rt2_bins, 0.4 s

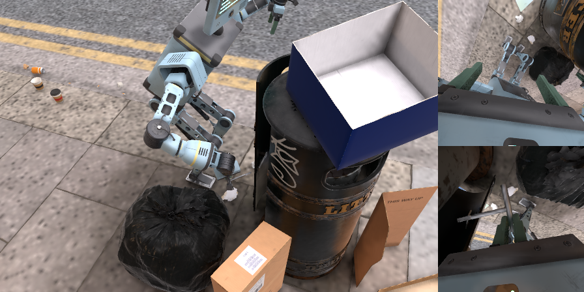R 366 -459 638, -14 36 -92, -77 -63 -13, 11. L 360 231 1039, -24 -11 -96, 36 -93 2, 110. Camera 775 -1381 1950, -29 61 -74, 93 37 -6

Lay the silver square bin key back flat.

0 167 66 147 94 99 167 255 128 128 128 128 128 128 0
